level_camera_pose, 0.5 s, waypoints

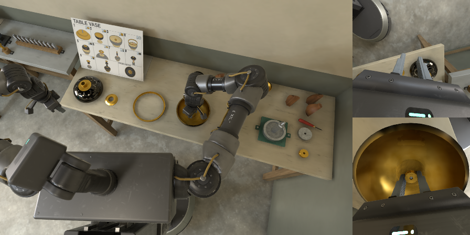R 39 1052 421, 0 100 0, -68 0 -73, 30. L -622 917 410, 0 100 0, -69 0 72, 31. Base. Camera 1098, -5 93 35, 100 5 0
R510763355500600500432500427030 L344729352500600500431500572031 B500500500

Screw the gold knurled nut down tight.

R510763355500600500404500528000
